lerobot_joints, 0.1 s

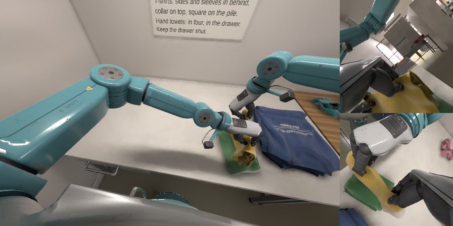R joints 107 42 -108 94 100 -76 -40, 478 -246 1013, 0 -54 -84, 0 84 -54, 2, tips 16 30 126, 21 47 125, 3 47 125. L joints 90 0 -109 89 115 1 -31, 363 -246 1011, -1 -57 -82, 0 82 -57, 4, tips 14 -31 124, 21 -48 125, 3 -51 128. Torso joints 344. Base. Head 10 50. Camera 131 12 1395, 63 11 -77, 18 -98 0
{"right_j1.pos": 106.9, "right_j2.pos": 41.6, "right_j3.pos": -107.8, "right_j4.pos": 94.0, "right_j5.pos": 100.3, "right_j6.pos": -76.0, "right_j7.pos": -40.1, "right_grip.pos": 2, "right_thumb_x.pos": 15.6, "right_thumb_y.pos": 30.1, "right_thumb_z.pos": 125.8, "right_index_x.pos": 21.4, "right_index_y.pos": 47.5, "right_index_z.pos": 124.7, "right_middle_x.pos": 3.4, "right_middle_y.pos": 46.8, "right_middle_z.pos": 124.8, "left_j1.pos": 89.9, "left_j2.pos": 0.4, "left_j3.pos": -108.7, "left_j4.pos": 89.3, "left_j5.pos": 115.1, "left_j6.pos": 0.7, "left_j7.pos": -30.6, "left_grip.pos": 4, "left_thumb_x.pos": 13.6, "left_thumb_y.pos": -30.6, "left_thumb_z.pos": 124.2, "left_index_x.pos": 21.5, "left_index_y.pos": -47.8, "left_index_z.pos": 124.9, "left_middle_x.pos": 3.2, "left_middle_y.pos": -50.8, "left_middle_z.pos": 127.8, "t1.pos": 343.6, "forward.pos": 0.0, "left.pos": 0.0, "turn_left.pos": 0.0, "pan.pos": 10.1, "tilt.pos": 50.0}

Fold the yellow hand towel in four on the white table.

{"right_j1.pos": 107.0, "right_j2.pos": 41.0, "right_j3.pos": -107.8, "right_j4.pos": 94.0, "right_j5.pos": 100.3, "right_j6.pos": -76.2, "right_j7.pos": -39.6, "right_grip.pos": 0, "right_thumb_x.pos": 20.2, "right_thumb_y.pos": 74.2, "right_thumb_z.pos": 104.5, "right_index_x.pos": 17.5, "right_index_y.pos": 23.3, "right_index_z.pos": 110.3, "right_middle_x.pos": 5.6, "right_middle_y.pos": 34.7, "right_middle_z.pos": 117.8, "left_j1.pos": 89.8, "left_j2.pos": 1.0, "left_j3.pos": -108.6, "left_j4.pos": 89.9, "left_j5.pos": 114.9, "left_j6.pos": 0.9, "left_j7.pos": -30.8, "left_grip.pos": 1, "left_thumb_x.pos": 19.5, "left_thumb_y.pos": -69.2, "left_thumb_z.pos": 106.4, "left_index_x.pos": 17.2, "left_index_y.pos": -22.7, "left_index_z.pos": 110.7, "left_middle_x.pos": 5.7, "left_middle_y.pos": -33.4, "left_middle_z.pos": 117.5, "t1.pos": 343.7, "forward.pos": 0.0, "left.pos": -31.0, "turn_left.pos": 0.0, "pan.pos": 10.1, "tilt.pos": 50.0}
